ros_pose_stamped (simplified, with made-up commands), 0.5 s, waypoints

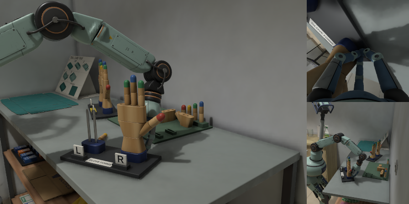R 485 -209 38, -42 -17 -89, 73 -65 -22, 0, tips 0 0 144, 6 7 148, -4 9 147. Base. Camera 24 -882 372, 59 78 -22, 79 -61 -3
pose: {position: {x: 0.4847, y: -0.2091, z: 0.0381}, orientation: {x: -0.877, y: -0.418, z: 0.234, w: 0.013}}
gripper: {position: 0.0000}
thumb: {thumb_x: 0.0000, thumb_y: 0.0005, thumb_z: 0.1436}
index: {index_x: 0.0062, index_y: 0.0067, index_z: 0.1477}
middle: {middle_x: -0.0035, middle_y: 0.0090, middle_z: 0.1466}
base: {forward: 0.0000, left: 0.0000, turn_left: 0.000}

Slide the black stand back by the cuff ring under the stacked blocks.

pose: {position: {x: 0.4520, y: -0.2318, z: 0.0381}, orientation: {x: -0.899, y: -0.366, z: 0.239, w: 0.032}}
gripper: {position: 0.0420}
thumb: {thumb_x: 0.0000, thumb_y: 0.0227, thumb_z: 0.1275}
index: {index_x: -0.0285, index_y: -0.0165, index_z: 0.1137}
middle: {middle_x: 0.0281, middle_y: -0.0157, middle_z: 0.1138}
base: {forward: -0.0001, left: 0.0001, turn_left: 0.000}
